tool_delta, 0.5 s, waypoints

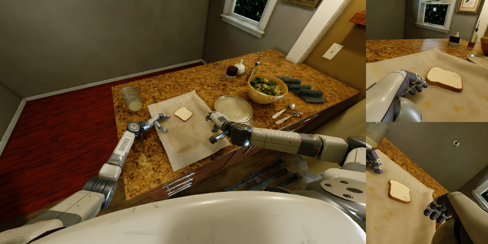R 154 550 396, -9 94 34, -35 -35 87, 56, tips 15 12 125, 21 82 125, 4 83 126, -13 82 122, -28 84 109. L -106 656 482, 78 63 5, -10 21 -97, 85, tips 20 2 124, 21 -97 125, 4 -97 125, -12 -98 122, -28 -99 105. Base. Head -9 53. Camera 1596, 0 80 60, 100 0 0

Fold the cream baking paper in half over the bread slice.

R546410487486507497499t500500500i500499500r500500500l500500500 L497501504500500500502t491502500i500500500m500500500r500500500l499500500 B500500500 E499500
